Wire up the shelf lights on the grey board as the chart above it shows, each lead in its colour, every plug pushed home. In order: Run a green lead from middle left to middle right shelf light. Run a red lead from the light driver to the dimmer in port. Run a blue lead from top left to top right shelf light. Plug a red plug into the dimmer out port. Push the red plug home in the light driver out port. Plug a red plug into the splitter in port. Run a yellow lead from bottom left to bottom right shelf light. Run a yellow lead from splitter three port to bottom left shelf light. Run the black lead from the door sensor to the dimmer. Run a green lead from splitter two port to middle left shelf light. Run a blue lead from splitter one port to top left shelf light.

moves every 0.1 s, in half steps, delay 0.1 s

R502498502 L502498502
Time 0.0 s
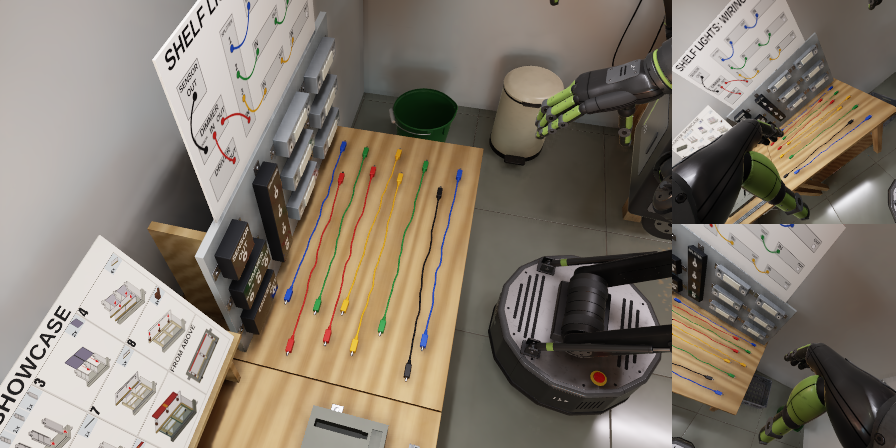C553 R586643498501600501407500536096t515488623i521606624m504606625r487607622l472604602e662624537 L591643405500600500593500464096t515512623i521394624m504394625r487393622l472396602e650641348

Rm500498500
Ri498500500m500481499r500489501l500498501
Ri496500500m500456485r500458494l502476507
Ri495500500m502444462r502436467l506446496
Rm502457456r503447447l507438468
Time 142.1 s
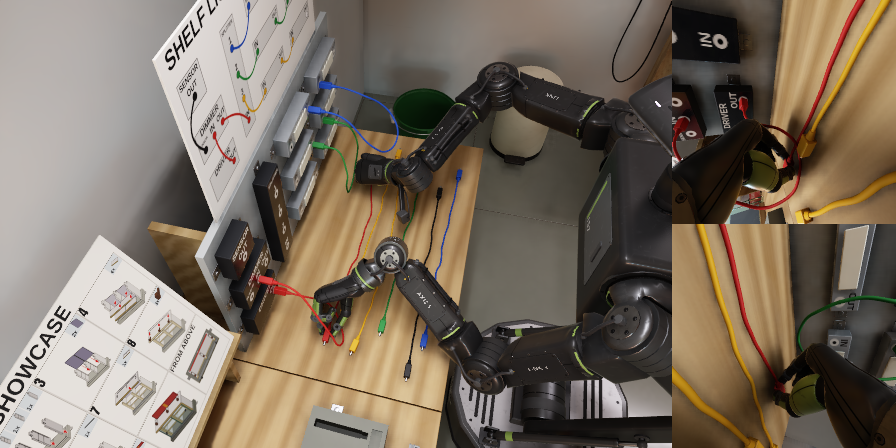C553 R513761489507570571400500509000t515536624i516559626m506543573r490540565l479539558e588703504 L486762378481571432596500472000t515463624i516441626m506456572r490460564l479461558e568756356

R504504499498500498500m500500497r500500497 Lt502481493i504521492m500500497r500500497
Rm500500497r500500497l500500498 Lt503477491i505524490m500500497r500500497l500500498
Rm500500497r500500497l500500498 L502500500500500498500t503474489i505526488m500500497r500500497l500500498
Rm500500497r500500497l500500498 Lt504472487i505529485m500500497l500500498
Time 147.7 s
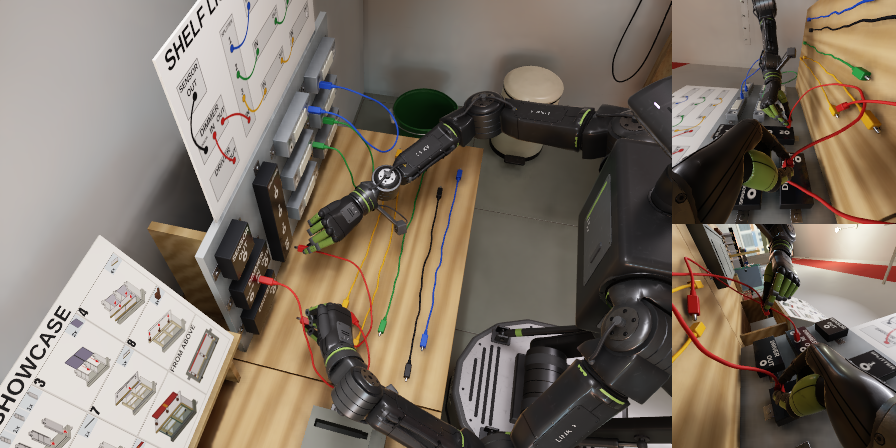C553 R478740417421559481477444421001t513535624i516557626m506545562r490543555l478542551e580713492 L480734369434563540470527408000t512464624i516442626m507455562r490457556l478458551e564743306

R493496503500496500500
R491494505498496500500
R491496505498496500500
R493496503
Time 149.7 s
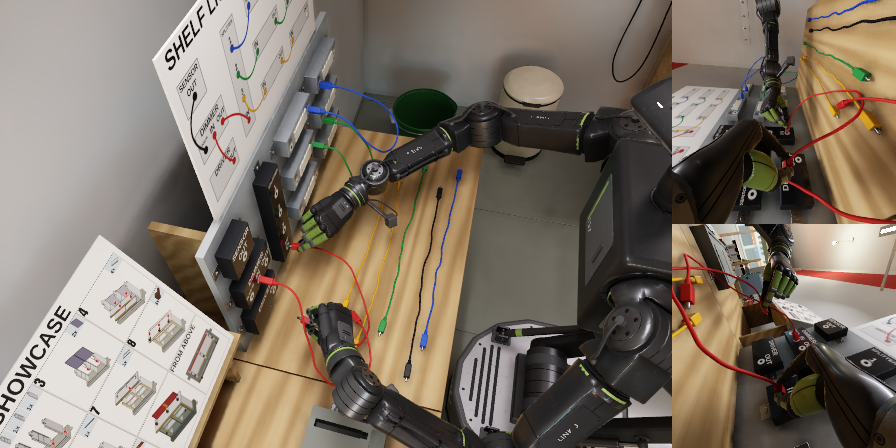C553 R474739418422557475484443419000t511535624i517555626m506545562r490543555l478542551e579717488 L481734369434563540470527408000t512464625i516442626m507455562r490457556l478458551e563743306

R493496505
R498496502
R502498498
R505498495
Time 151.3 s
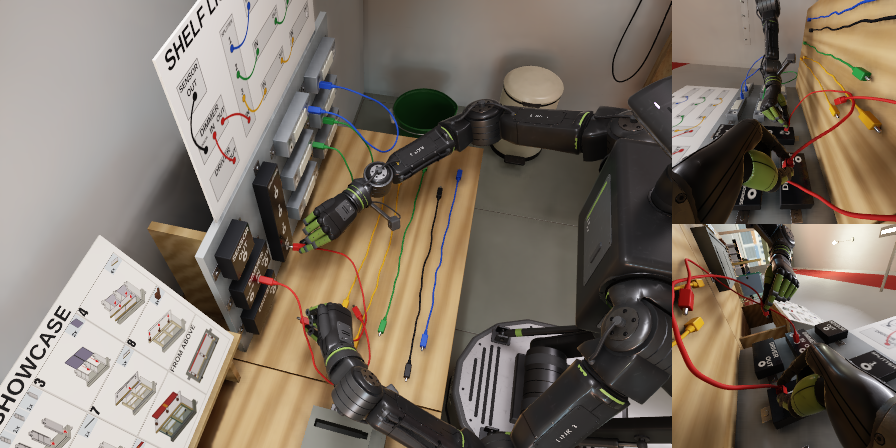C553 R475739417421557476484443419000t506535624i516555626m506545562r490543555l478542551e580716490 L481734369434563540470527408000t512464625i516442626m507455562r490457556l478458551e564743306

R523492498500502500500t505517495 L501496504498500500500
R533484499502506500500 L501492508494500499500
R540470504502514502500t505519494i503482493 L501486516490498500500
R545456511500524502500i503483493e510424538 L501482529486498502500
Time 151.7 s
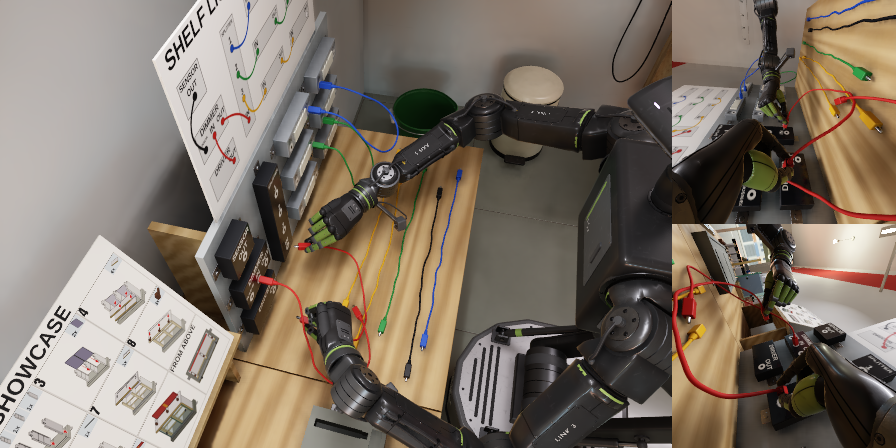C553 R481738417421557479481444419000t504536623i516554626m506545562r490543555l478542551e582711495 L480733370434565538470524408000t512464625i516442626m507455562r490457556l478458551e562741307

R546446519498526502500t507522493i504480491e511414534 L498476536482498501500
R544442529497522504500t509524491i504478489e517430531 L496472540475498502500
R541444535497516508500t511527490i505475487e529456535 L491466543471498505500
R536442538494508509500t518529489i505474486 L488462547468496507500
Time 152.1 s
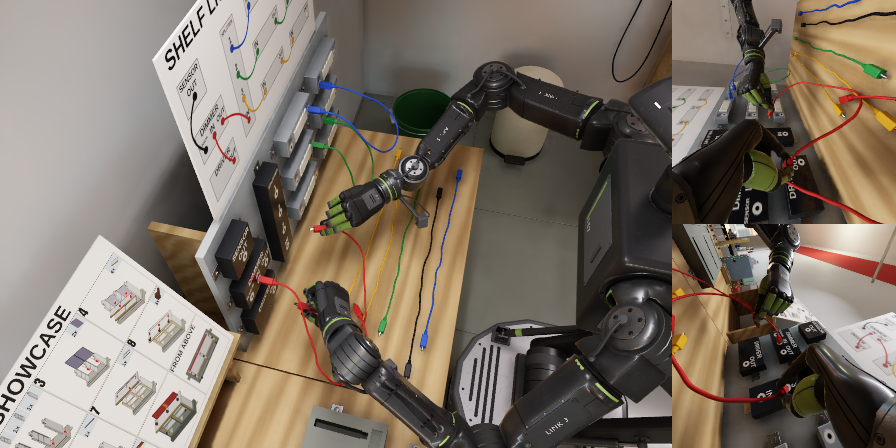C553 R489728422417555492469442424000t499538622i517552625m506545562r490543555l478542551e584698501 L479730377433569529471512405000t512464625i516442626m507455562r490457556l478458551e556737310

R534438540492502509500t519523492i503480489 L488460547466498509500t504479493i504521492
R534440542492500509500t520514496i501491495 L490462547466498509500t504481493i504519492
R530444537492500511500t509501501i499506505 L489464545468498507500t504479492i503521491
R527452531494502509500t508503500i499503503 L485468540468500507500t505477491i500524489
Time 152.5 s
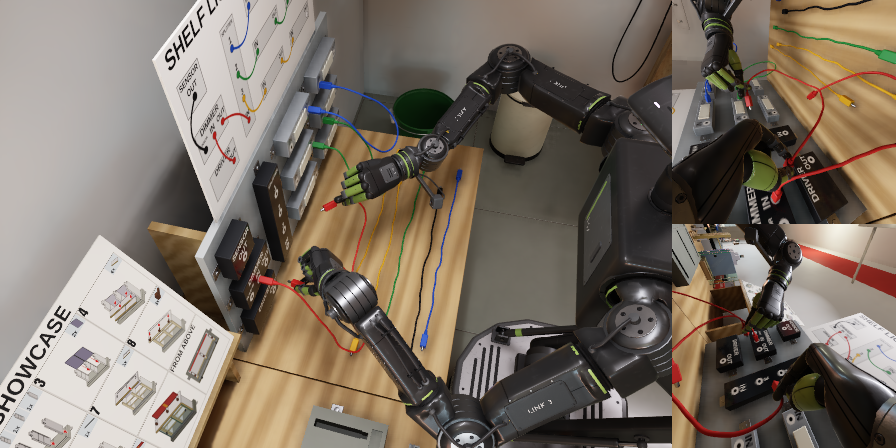C553 R496715431413549492470436429000t508556616i520531614m506546562r490543555l478542551e594694510 L476722386429570510473486405000t513463624i520442627m507455562r490457556l478458551e545726319

R519468519497500506500t508507497i501498499 L488478526477500506500t505479492i500522490
R507484507t508511494i502493495 L494488509t505482494i502519493
Rt508512494i502492494 Lt505480493i501522491
Ri502494495 Lt506484495i498517493
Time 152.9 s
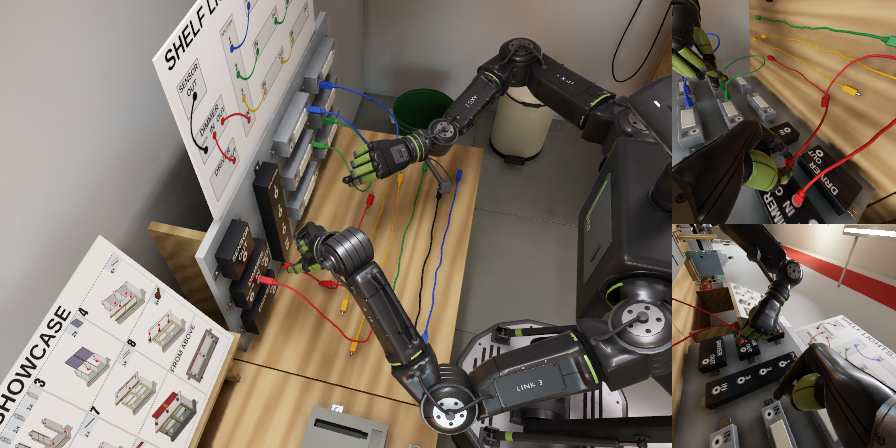C553 R500708436411545491473433431000t509556616i520531616m506546562r490543555l478542551e599694514 L473718392426568498474469408000t511463624i519442626m507455562r490457556l478458551e540717327

Rt508506497i501499499m500500499r500501499l500501499 Li499518493
Rt507499500i499507504m500501498r500501498l500501498 Lt507484495
Rt506490504i498515508 Lt508483494
Rt505484507i498519510m500499499
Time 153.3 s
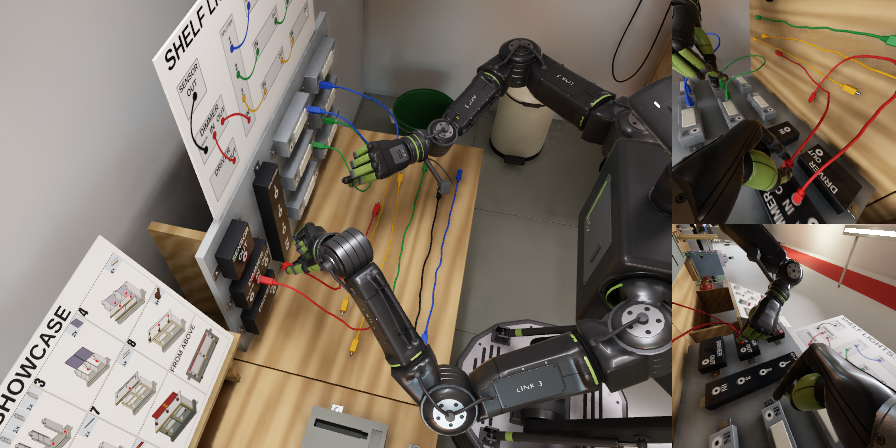C553 R499708435411545491473433431000t510556616i520532616m506547562r490544555l478543550e599694514 L473718392426568498474470408000t511464625i516442626m507455562r490457556l478458551e540718327

Rt504480508i498520510m500497510r500497509l501497508
Rt504484506i499516507m500497514r500496512l501496511 Lt503482494
Rt504488504r500497511
hold
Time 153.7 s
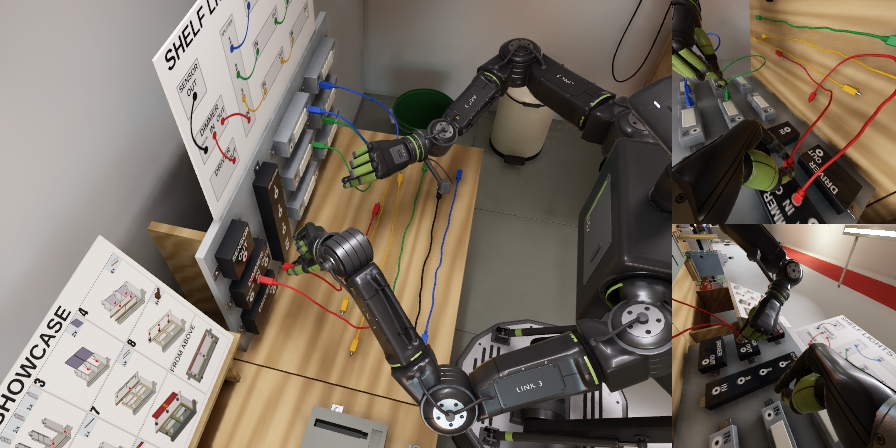C553 R499708435411545491473433431000t509545621i519544623m506543571r490540563l479539557e599694514 L473718392426568498474470408001t514464625i516442626m507455562r490457556l478458551e540718327

Rt504493503i500509503 Lt501482493
hold
Rt504490502i501507502
Rt503495500i501501500m500500498r500501498l500501498
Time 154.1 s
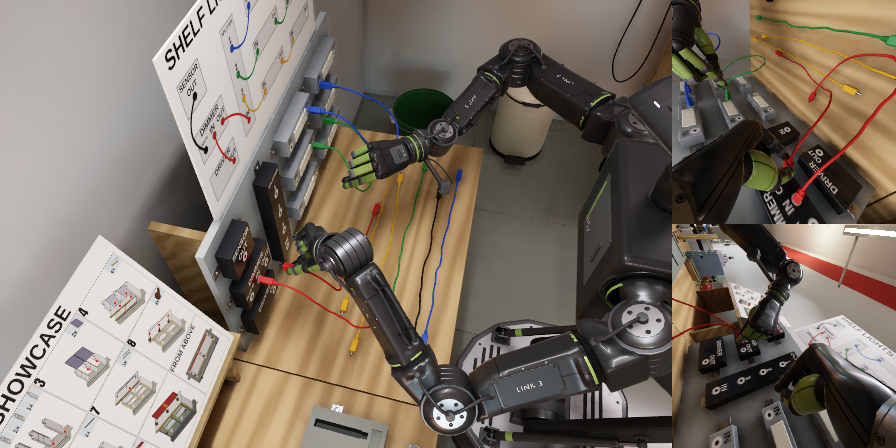C553 R499708435411545491473433431000t510540623i519551626m506544574r490540566l479539560e599694514 L473718392426568498474470408000t512464624i516442626m507455562r490457556l478458551e540718327

Rt502509496i502487495m500500497r500500497
Rt503519492i503480490r500500498l501500498
R504494501500498500500t503513495i500486493 L500496502498500502500
R504492503500496500500t502499500i498502500m500500501r500500501l501500501 L497496504496500501500
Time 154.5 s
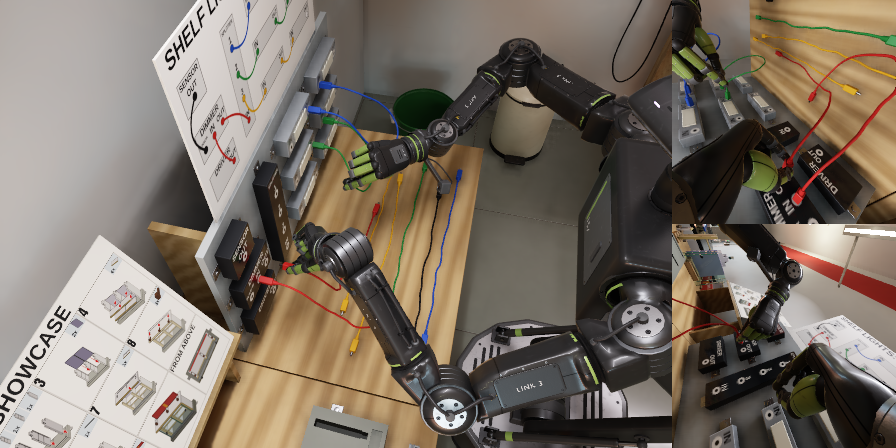C553 R499708435411545491474433431000t510542621i519544623m506544572r490540563l479539558e599694514 L473718392426568498474470408000t512464624i516442626m507455562r490457556l478458551e540717327

R503492505500496500500t505488503i500519504m500500503r500500502l500500502 L497496504496500501500
R506492503500496500500t504486503i500521504 L497496504496500501500
R504494501500496500500i500517503r500500502
Rt501495501i499507500 L500496500500500502500
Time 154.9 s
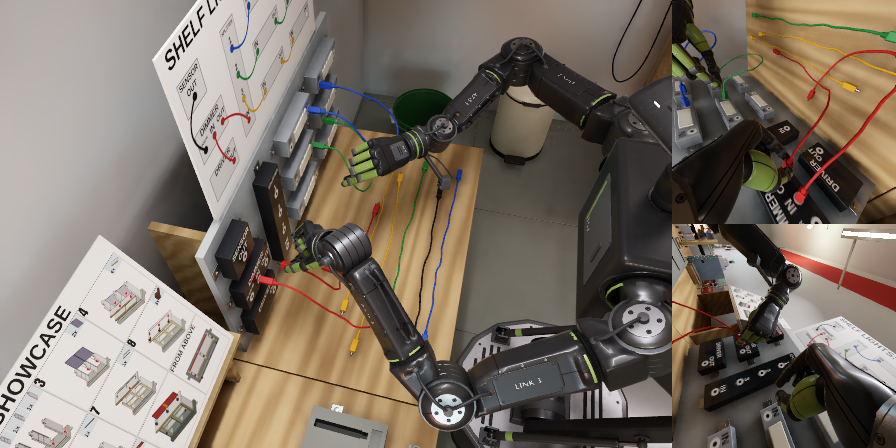C553 R500706436411545488476433430006t513532623i518561626m506544574r490540565l479539559e600694515 L472717393426567496475466409000t512464624i516442626m507455562r490457556l478458551e539716329

L502496500500500502500
Ri498499499 Lt502483494
Rt501501501
hold
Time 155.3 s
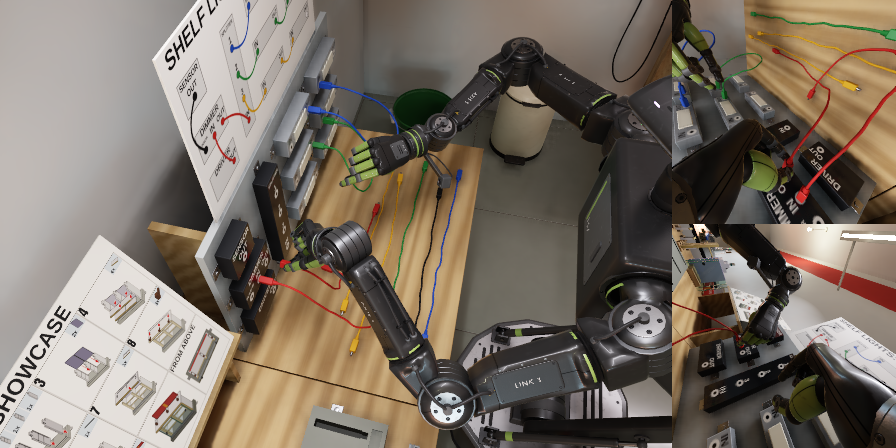C553 R500706436412545487476433430010t513529624i516565626m506544574r490540566l479539559e600694515 L472717393425566496475466409000t511464624i516442626m507455562r490457556l478458551e539716329

hold
Rt501501500 L498498500500498498500
L492498501498496498500
Ri499500500 L488500502499494496500
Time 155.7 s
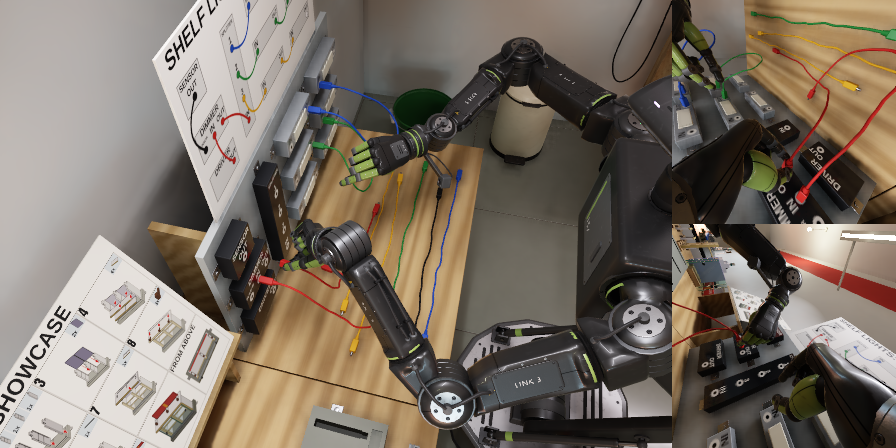C553 R500706436412545487476433430009t514530624i516564626m506544574r490540566l479539559e600694515 L471717393426567495475466409000t510464624i516442626m507455562r490457556l478458551e538715330

L485500504499494496500
L487500504498496498500
L489498504500496498500
L491498503
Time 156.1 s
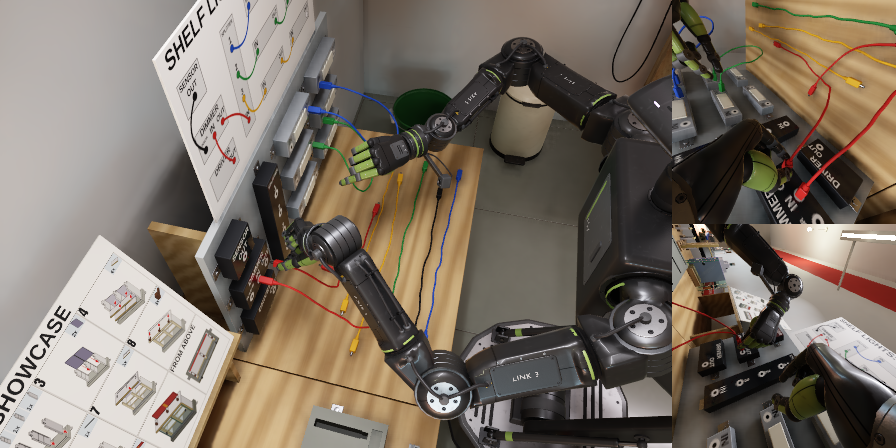C553 R500706436412545487476433430009t514530624i515564626m506544574r490540566l479539559e600694515 L468718393428569491478466409000t510464624i516442626m507455562r490457556l478458551e537713333

L496498501500500500500
L496498499
L496496499500502500500
L494496501500504500500
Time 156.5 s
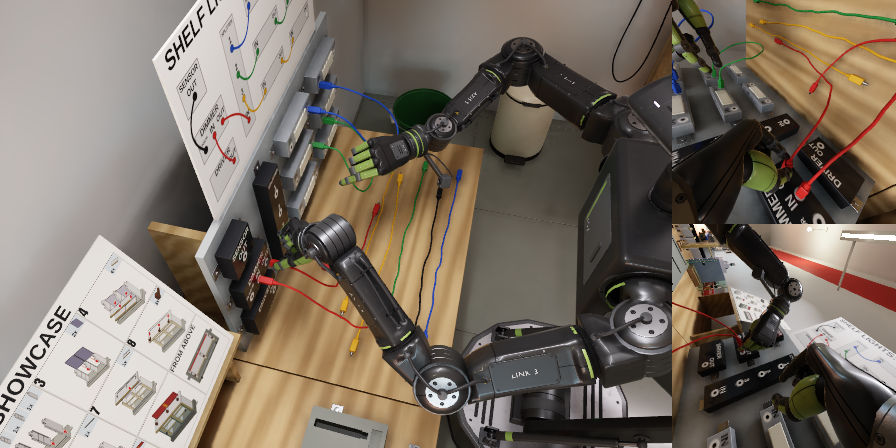C553 R500706436412545487476433430009t514530624i515564626m506544574r490540566l479539559e600694515 L466718394429570491478466409000t510464624i516442626m507455562r490457556l478458551e537712334

L492498501498506498500t504480493i504522491
L494498501t504477491i505525489
L494498501500504500500t504473489i505528487
Lt504470487i504530485
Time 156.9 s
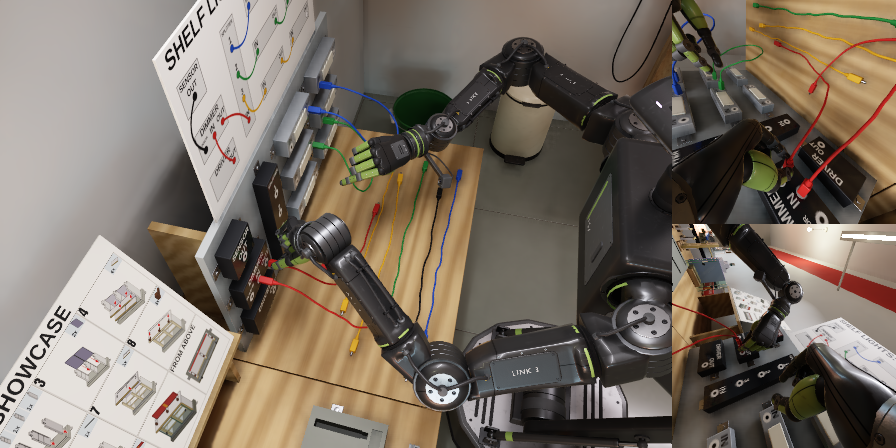C553 R500706436412545487476433430009t514530624i515564626m506544574r490540566l479539559e600694515 L465717394429570493475465410000t511464624i516443626m507455562r490457556l478458551e537711335

L496500499t505467485i506532483
Lt505466484i505533482
Li505533482
hold
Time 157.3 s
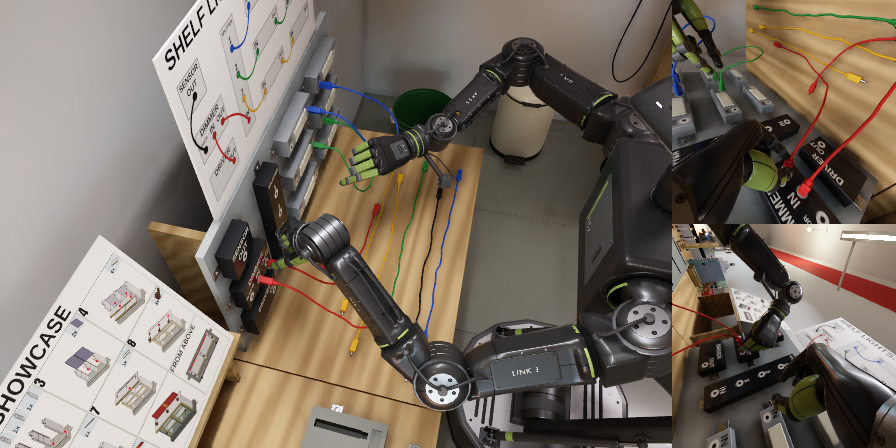C553 R500706436412545487476433430009t514530624i515564626m506544574r490540566l479539559e600694515 L465717394429570494474466410000t511463624i517443626m507455562r490457556l478458551e537711335

L496502501500502500500
L496502501500504498500
L493502503500506498500
L491504503
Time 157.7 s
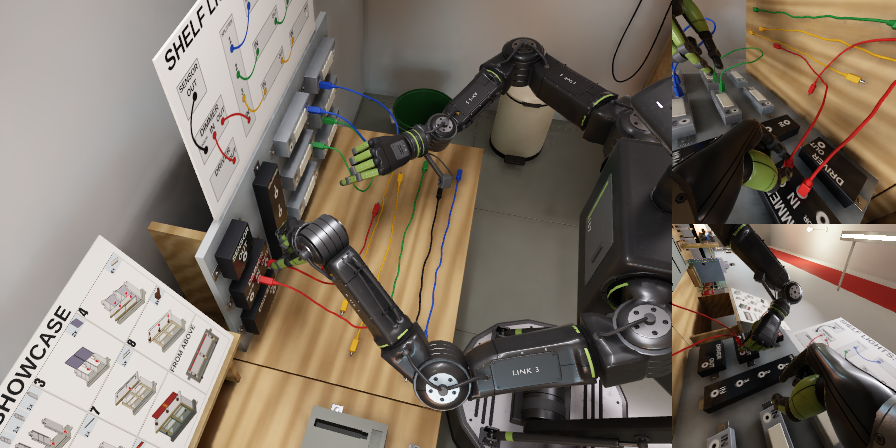C553 R500706436412545487476433430009t514530624i515564626m506544574r490540566l479539559e600694515 L465717394430571495472466410000t511463624i517443626m507455562r490457556l478458551e537710335

L489504504500504500500
L487504506
L485504506
L483504505t508466484
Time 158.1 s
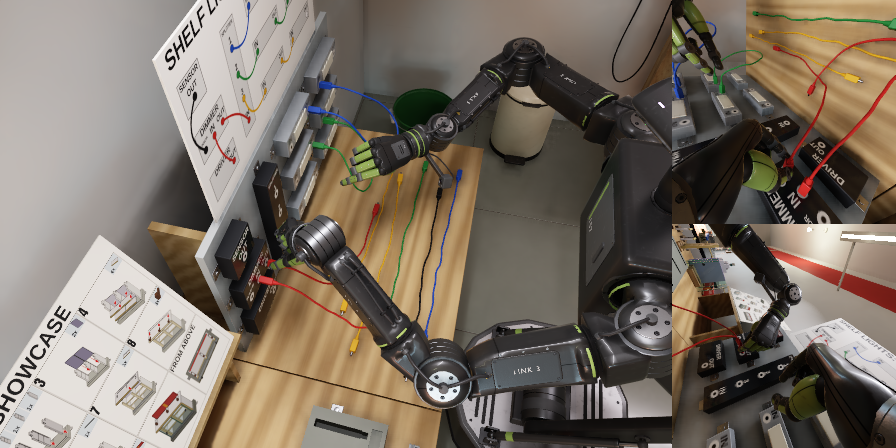C553 R501706435411545487476433430009t514530624i515564626m506544574r490540566l479539559e600694515 L465717394430571496470466411000t512463624i517443626m507455562r490457556l478458551e536710336

L483504505
hold
hold
hold
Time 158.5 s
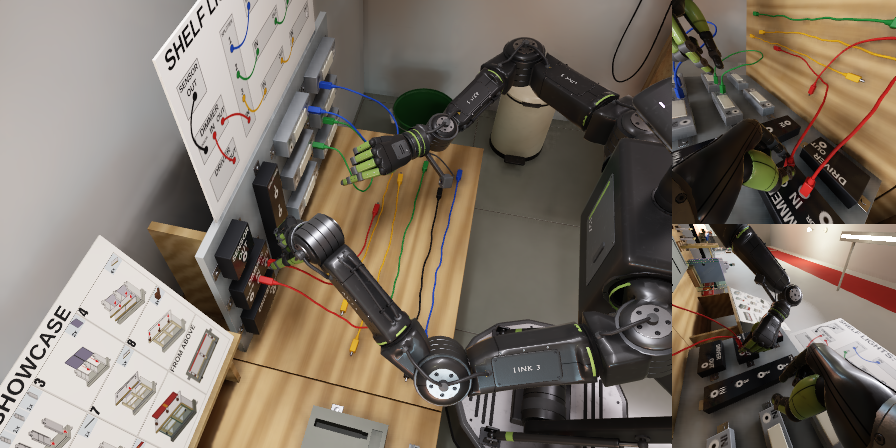C553 R501706436411545487476433430009t514530624i515564626m506544574r490540566l479539559e600694515 L464717395430571496470466411000t515464625i517443626m507455562r490457556l478458551e536709336

hold
L492502501500500500500
hold
hold
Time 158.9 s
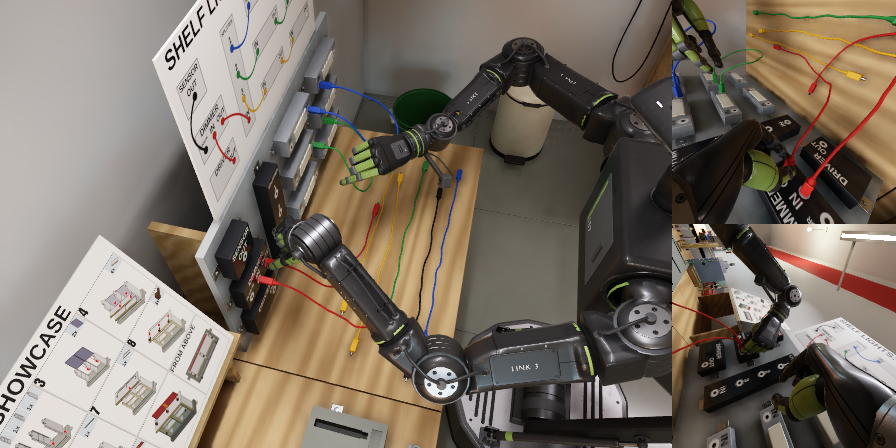C553 R500706436412545487476433430009t514530624i515564626m506544574r490540566l479539559e600694515 L463718395430572496470466411000t516464625i517443626m507455562r490457556l478458551e536709337

L492502499500500502500
L492502499501498504500
L490502498
L490502500501498504500
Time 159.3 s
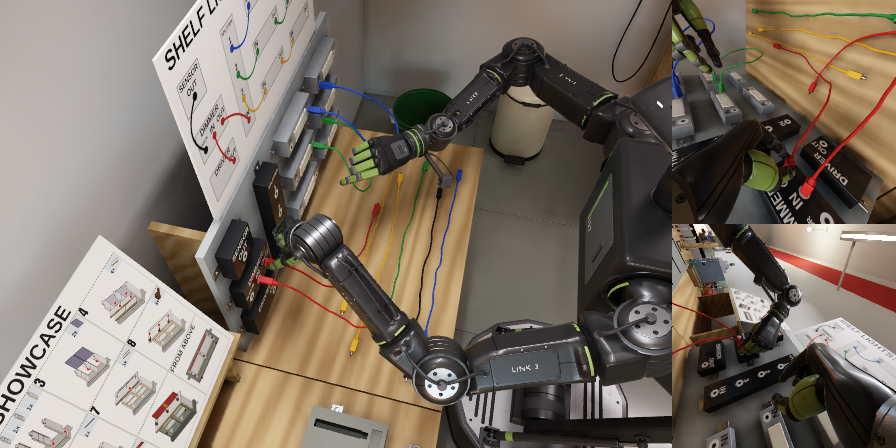C553 R500706436412545487476433430009t514530624i515564626m506544574r490540566l479539559e600694515 L463718395429571496471466411000t516464625i517443626m507455562r490457556l478458551e536710336

L490504500501498504500
L490504498501498504500
hold
hold
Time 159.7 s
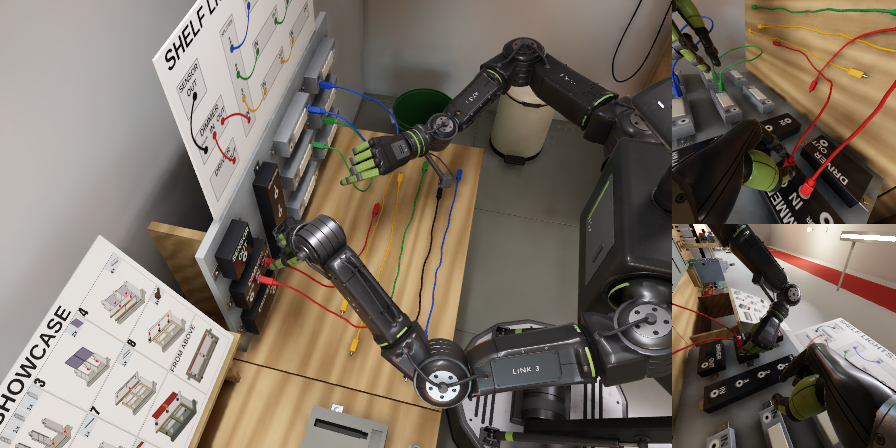C553 R500706436412545487476433430009t514530624i515564626m506544574r490540566l479539559e600694515 L463718395428569496473466410000t516464625i517443626m507455562r490457556l478458551e537711336

L494504499
L498502500
L500502500
L502502498
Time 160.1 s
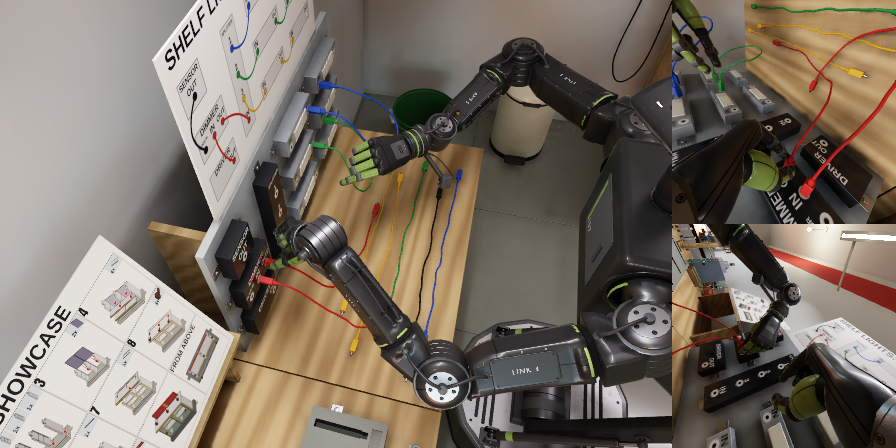C553 R500706436412545487476433430009t514530624i515564626m506544574r490540566l479539559e600694515 L463718395428569495473466410000t515464625i517443626m507455562r490457556l478458551e537711335

L502502498
hold
hold
L504502501
L504502499
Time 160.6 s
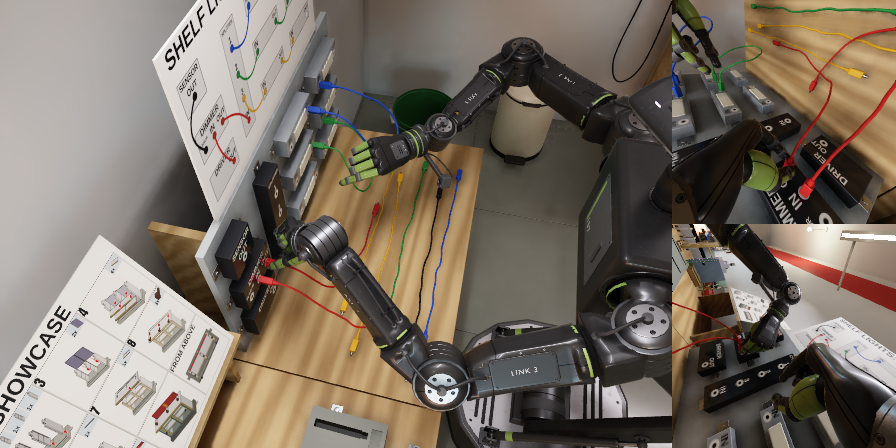C553 R500706436412545487476433430009t514530624i515564626m506544574r490540566l479539559e600694515 L464718395427569495473466410000t514464625i517443626m507455562r490457556l478458551e537712335

hold
hold
L506500499
hold
hold
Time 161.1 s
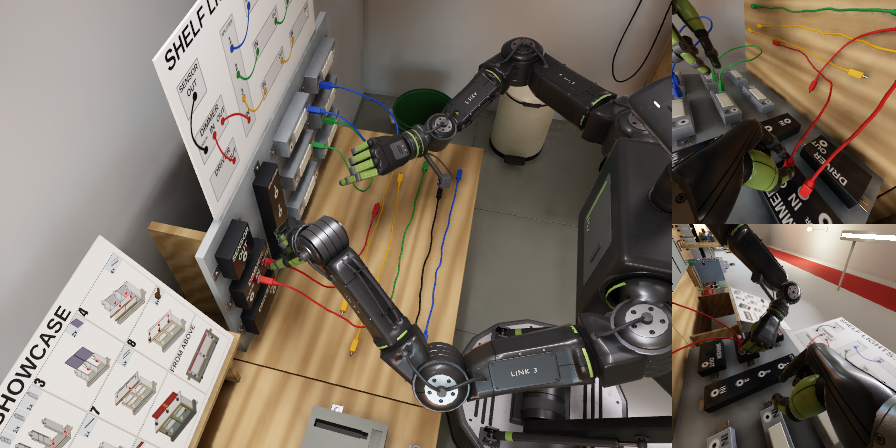C553 R500706436412545487476433430009t514530624i515564626m506544574r490540566l479539559e600694515 L464718395427569495473466410000t514464625i516443626m507455562r490457556l478458551e537712335

L506500499
hold
hold
hold
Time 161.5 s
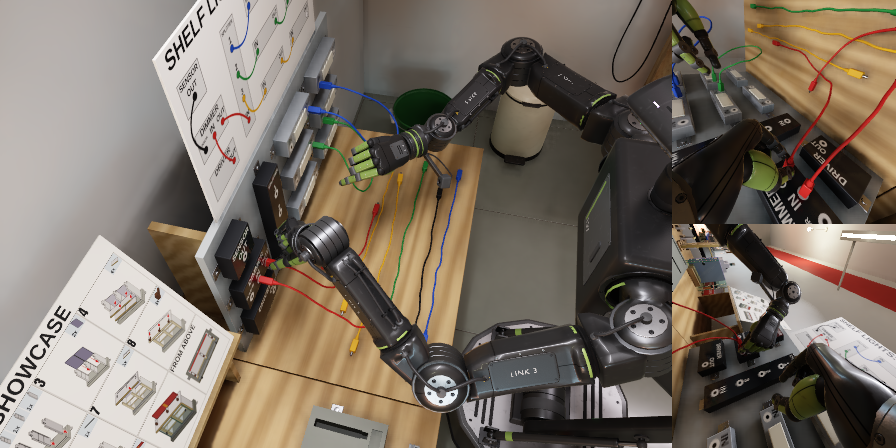C553 R500706436412545487476433430009t514530624i515564626m506544574r490540566l479539559e600694515 L464718395427569495473466410000t513464625i516443626m507455562r490457556l478458551e537712334

L508500499
hold
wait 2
L506498499
L504498499
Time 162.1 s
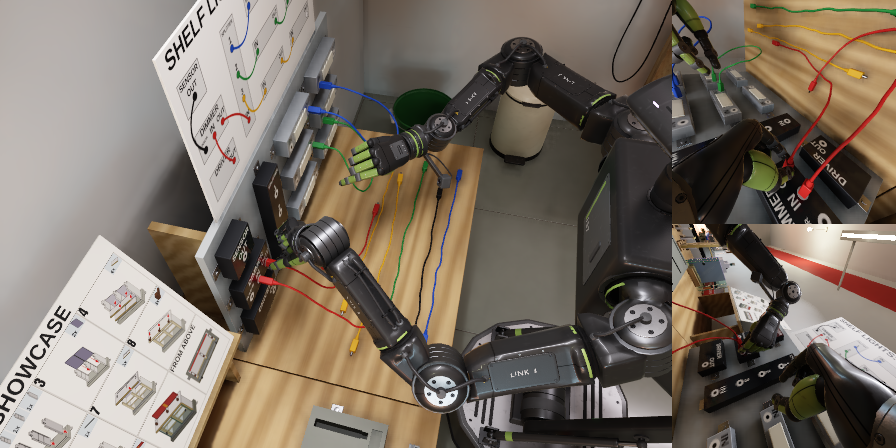C553 R500706436412545487476433430009t514530624i515564626m506544574r490540566l479539559e600694515 L464718395427568495473466410000t513464625i516443626m507455562r490457556l478458551e537712334

hold
L504496499t505473489i505526488
Lt501491497i501509497
Lt500501500i500499500
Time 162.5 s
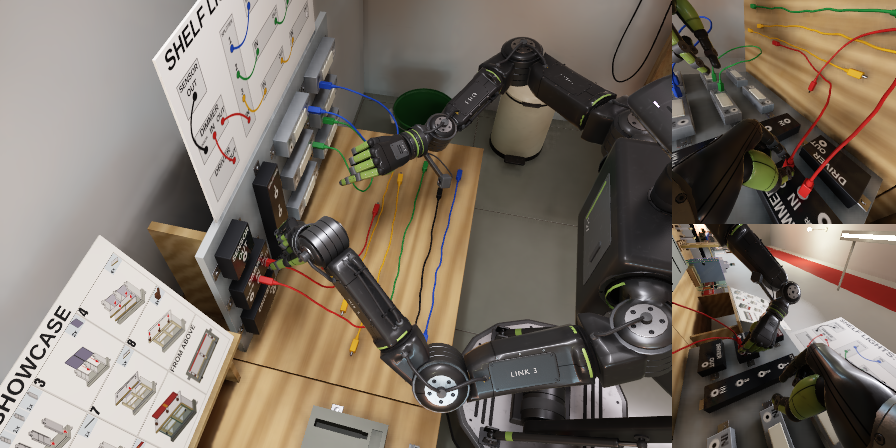C553 R500706436412545487476433430009t514530624i515564626m506544574r490540566l479539559e600694515 L464718394427569495473466410000t513464625i516443626m507455562r490457556l478458551e537712334

Lt500503500i500497500
L502498500t500505500i500495500
Lt502511500i500489499m500501505r500502504l501502504
Lt502509499i499491499m500501504r500501503l500501503
